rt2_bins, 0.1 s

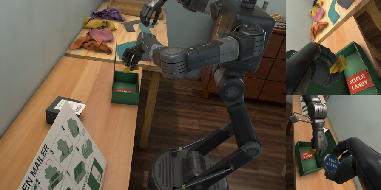R 403 -162 1147, 12 17 -98, 56 80 21, 43, tips 15 18 124, 21 76 125, 4 76 125, -12 70 122, -28 72 109. L 467 -17 954, 23 3 -97, -25 97 -3, 24, tips 14 -27 124, 23 -68 125, 5 -66 126, -12 -57 120, -27 -61 109. Base. Camera 413 1236 1580, -2 -85 -53, -99 -6 13

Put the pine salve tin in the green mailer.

0 128 128 128 128 128 128 180 128 128 128 128 128 128 128 128 128 128 128 128 128 128 128 131 120 119 131 126 123 228 128 128 128 128 128 128 128 128 128 128 128 128 128 128 128 128 128 128
